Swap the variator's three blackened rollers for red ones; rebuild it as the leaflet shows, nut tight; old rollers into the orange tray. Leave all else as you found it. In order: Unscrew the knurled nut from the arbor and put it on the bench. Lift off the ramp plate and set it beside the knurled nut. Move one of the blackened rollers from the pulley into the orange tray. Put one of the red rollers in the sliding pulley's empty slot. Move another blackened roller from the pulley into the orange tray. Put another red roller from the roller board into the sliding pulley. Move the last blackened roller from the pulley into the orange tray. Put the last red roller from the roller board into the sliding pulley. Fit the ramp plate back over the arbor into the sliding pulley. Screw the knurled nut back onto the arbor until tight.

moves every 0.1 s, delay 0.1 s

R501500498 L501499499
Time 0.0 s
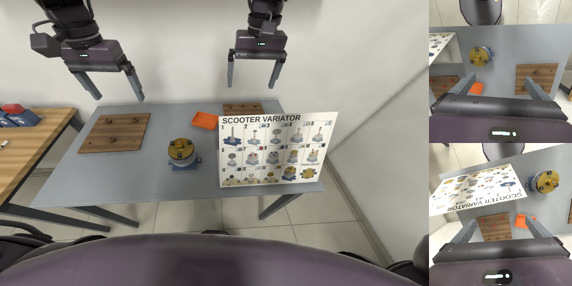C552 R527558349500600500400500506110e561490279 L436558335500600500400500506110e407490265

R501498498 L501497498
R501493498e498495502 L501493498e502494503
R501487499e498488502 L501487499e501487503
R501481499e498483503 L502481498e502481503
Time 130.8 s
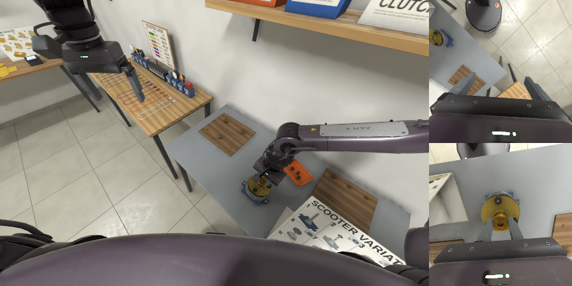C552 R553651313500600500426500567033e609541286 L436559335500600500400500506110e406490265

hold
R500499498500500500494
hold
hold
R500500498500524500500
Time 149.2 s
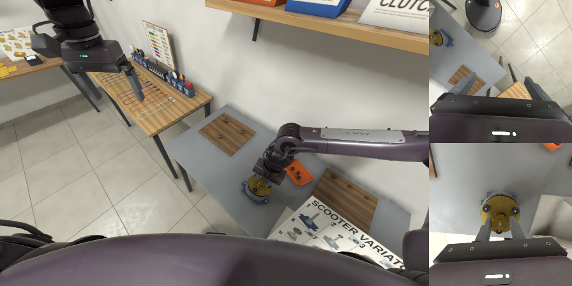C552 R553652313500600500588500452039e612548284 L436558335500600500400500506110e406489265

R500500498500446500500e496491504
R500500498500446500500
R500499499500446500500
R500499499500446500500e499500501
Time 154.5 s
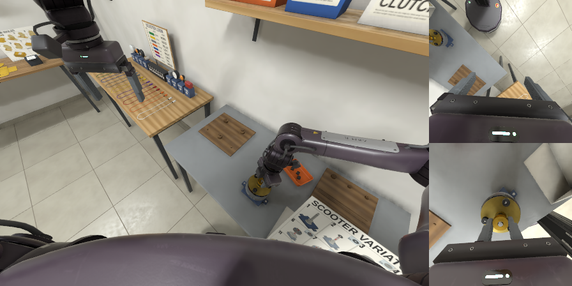C552 R553652313500600500511500401032e614558281 L436559335500600500400500506110e406490265

R500499499500511500500
R500499499500507500500e499497502
hold
hold
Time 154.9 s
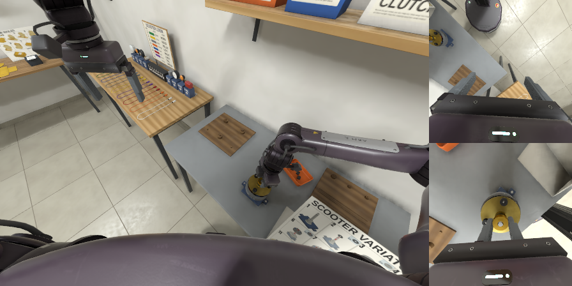C552 R553652313500600500500500400033e614558281 L436559335500600500400500506110e406490265

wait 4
R499499500
hold
hold
hold
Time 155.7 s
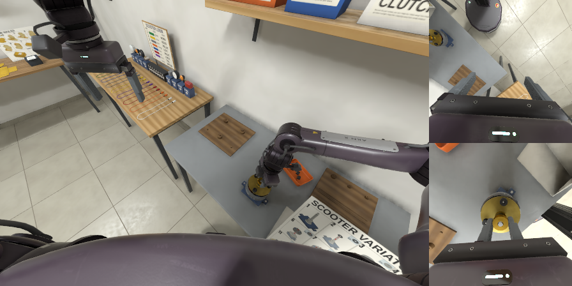C552 R553652313500600500499500400032e614558281 L436559335500600500400500506110e406490265

R500499500500501500517
hold
hold
hold
hold
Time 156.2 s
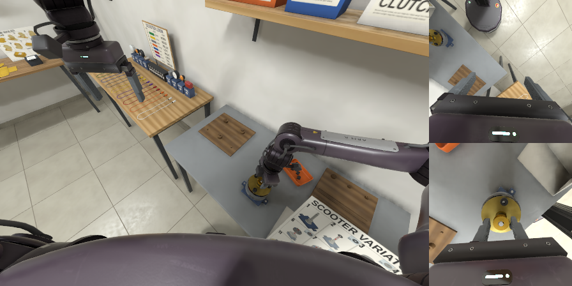C552 R553652314500600500498500400049e614558281 L436559335500600500400500506110e406490265

R500500498
R500494498
R500484498e500486502
R500475498501500500500e499476503
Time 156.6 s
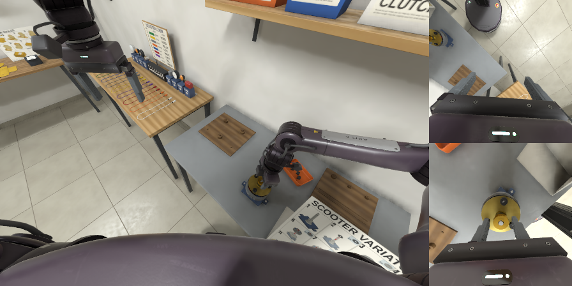C552 R553650313500600499498499400049e614558281 L436559335500600500400500506110e406490264

R499471496e501472502
R499470490e500471499
R499471482e502470495
R499475473e503477492
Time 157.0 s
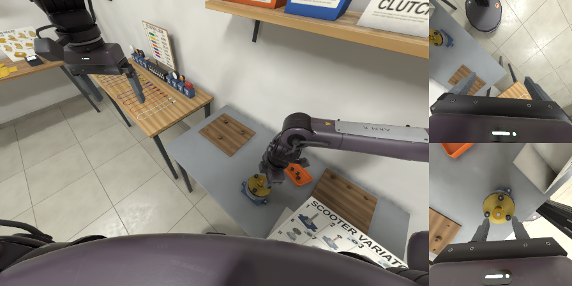C552 R553639311500600501498501400049e615546280 L436559335500600500400500506110e406490265

R499478468e504480490
R499482470e504482490
R499487477
R499492486
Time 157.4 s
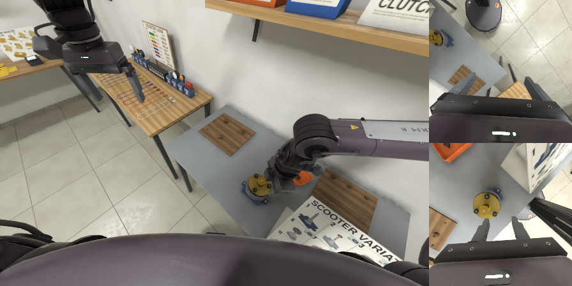C552 R552629299500600501498501400049e617536276 L436559335500600500400500506110e406490265

R500497494
hold
hold
hold
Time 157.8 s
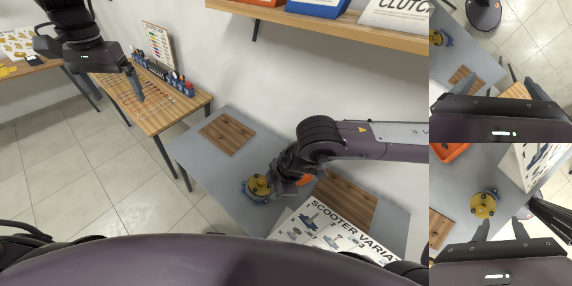C552 R552628296500600500498500400049e618535274 L436559335500600500400500506110e406490265

hold
hold
hold
hold
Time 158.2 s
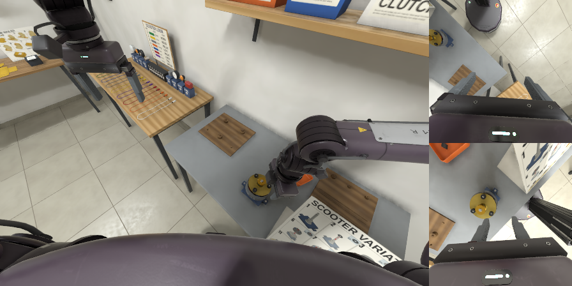C552 R552628296500600500498500400049e618535274 L436559335500600500400500506110e406490265

hold
hold
hold
hold
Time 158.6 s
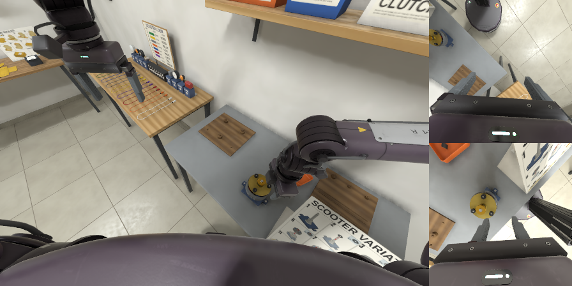C552 R552628296500600500498500400049e618535274 L436559335500600500400500506110e406490265

hold
hold
hold
hold
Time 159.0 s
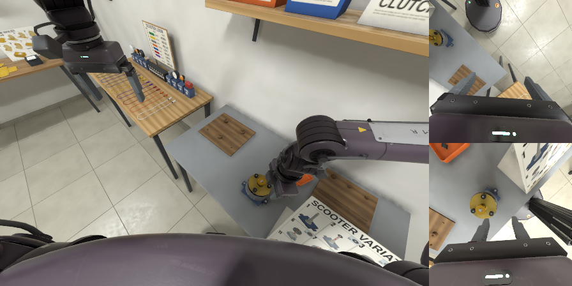C552 R552628296500600500498500400049e618535274 L436559335500600500400500506110e406490265

done
